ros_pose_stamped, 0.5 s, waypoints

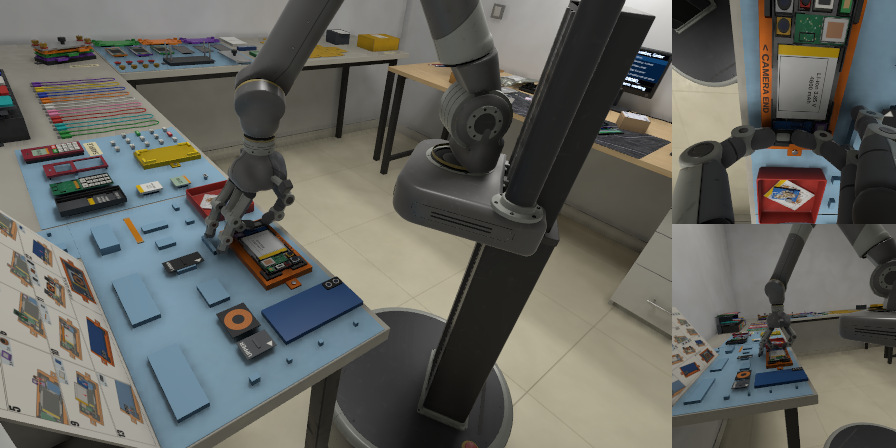R 420 238 27, 1 2 -100, 50 87 2, 19, tips 0 -23 158, 30 96 176, 0 20 160, -30 94 176. Base. Camera 47 863 534, 25 -79 -56, -92 -37 10
pose: {position: {x: 0.4201, y: 0.2376, z: 0.0268}, orientation: {x: 0.259, y: 0.966, z: 0.010, w: 0.003}}
gripper: {position: 0.0191}
thumb: {thumb_x: 0.0000, thumb_y: -0.0228, thumb_z: 0.1579}
index: {index_x: 0.0303, index_y: 0.0958, index_z: 0.1761}
middle: {middle_x: 0.0000, middle_y: 0.0196, middle_z: 0.1602}
ring: {ring_x: -0.0303, ring_y: 0.0941, ring_z: 0.1759}
base: {forward: 0.0000, left: 0.0000, turn_left: 0.000}

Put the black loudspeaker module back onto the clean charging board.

pose: {position: {x: 0.4201, y: 0.2379, z: 0.0311}, orientation: {x: 0.259, y: 0.966, z: 0.010, w: 0.003}}
gripper: {position: 0.0244}
thumb: {thumb_x: 0.0000, thumb_y: -0.0260, thumb_z: 0.1580}
index: {index_x: 0.0303, index_y: 0.1023, index_z: 0.1732}
middle: {middle_x: 0.0000, middle_y: 0.0225, middle_z: 0.1603}
ring: {ring_x: -0.0303, ring_y: 0.1011, ring_z: 0.1729}
base: {forward: 0.0001, left: 0.0000, turn_left: 0.000}
